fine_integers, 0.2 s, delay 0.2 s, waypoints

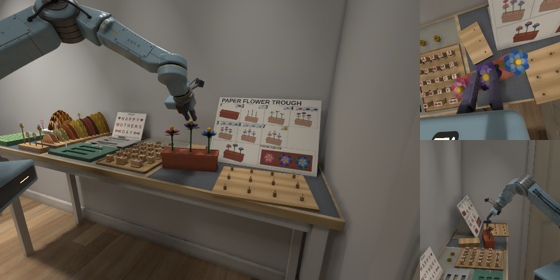R 715 124 980, 42 44 -79, 73 -68 1, 19. Camera 538 -556 1084, 33 91 -26, 94 -34 2
71460,12399,97980,-25274,-11052,-8719,1900

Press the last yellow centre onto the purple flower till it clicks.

71302,12545,97580,-25377,-11138,-8566,1900
